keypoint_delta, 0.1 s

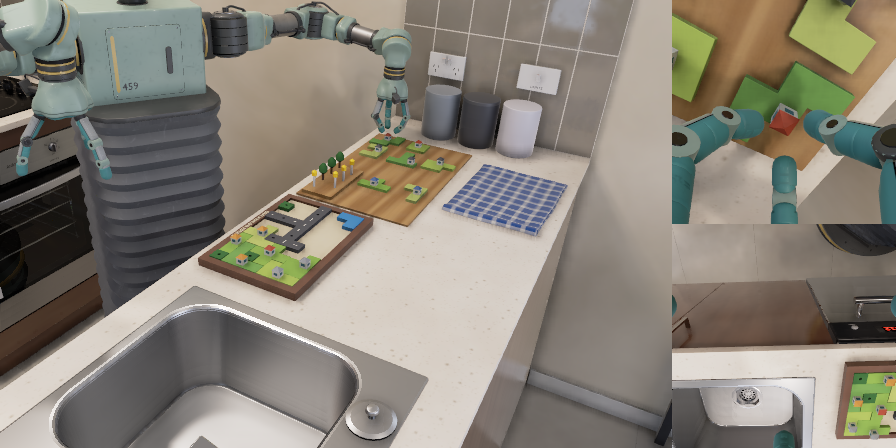R -445 460 999, 0 100 0, 87 0 50, 142, tips 0 -82 147, 71 41 147, -71 41 147. L 187 640 1720, 0 100 0, -85 0 -52, 32, tips 0 24 146, 21 -12 147, -21 -12 147. Base. Camera 694, 2 49 87, 100 -5 0

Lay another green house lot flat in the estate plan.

R500500500 L498500499501499501501499501t500500500i500500500m500500500 B500500500
